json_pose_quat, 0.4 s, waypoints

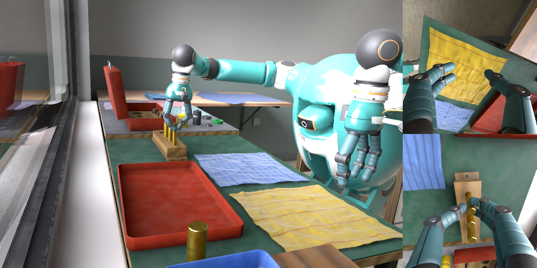R 597 -182 111, 6 -5 -100, 99 -12 7, 4, tips 0 -13 145, 12 7 146, -12 9 147. L 471 402 141, 1 -1 -100, 98 20 1, 53, tips 0 36 145, 12 -34 146, -12 -34 146. Base. Camera 997 754 349, -46 -85 -25, -89 46 6
{"right": {"position": [0.597, -0.182, 0.111], "rotation": [0.040, 0.749, 0.661, 0.007], "gripper": 0.004, "thumb": [0.000, -0.013, 0.145], "index": [0.012, 0.007, 0.146], "middle": [-0.012, 0.009, 0.147]}, "left": {"position": [0.471, 0.402, 0.141], "rotation": [0.006, 0.632, 0.775, 0.001], "gripper": 0.053, "thumb": [0.000, 0.036, 0.145], "index": [0.012, -0.034, 0.146], "middle": [-0.012, -0.034, 0.146]}, "base": [0.000, 0.000, 0.000]}

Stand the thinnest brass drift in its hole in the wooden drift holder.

{"right": {"position": [0.597, -0.182, 0.101], "gripper": 0.000, "thumb": [0.000, -0.001, 0.140], "index": [0.012, 0.002, 0.144], "middle": [-0.012, -0.003, 0.142]}, "left": {"index": [0.012, -0.035, 0.147], "middle": [-0.012, -0.035, 0.147]}}
